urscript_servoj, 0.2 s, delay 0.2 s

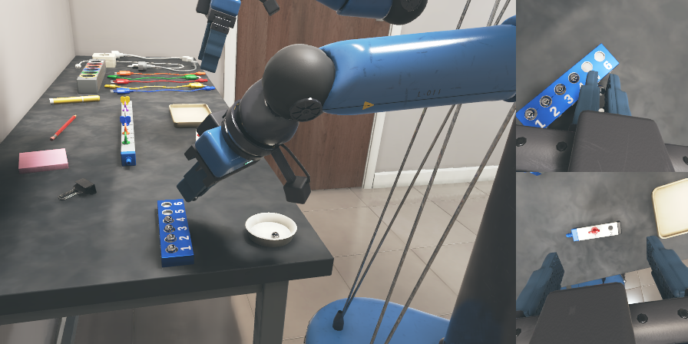R joints 0 0 112 1 -96 -4, 486 -214 915, 27 2 -96, 7 -100 0, 94. L joints -1 -6 88 34 -53 -54, 500 110 798, 49 -45 -74, -67 -75 1, 11. Torso joints 745. Camera 478 622 1049, -11 -91 -40, -99 10 6
servoj([0.0051, -0.0016, 1.9539, 0.0168, -1.6783, -0.0690]) # right
rq_move(0) # right
servoj([-0.0144, -0.1010, 1.5348, 0.5897, -0.9314, -0.9463]) # left
rq_move(226) # left
set_torso([0.745])

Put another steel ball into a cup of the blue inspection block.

servoj([0.0046, -0.0031, 1.9562, 0.0167, -1.6788, -0.0685]) # right
servoj([-0.0544, 0.0547, 1.3915, 0.4885, -1.0110, -0.9030]) # left
rq_move(232) # left
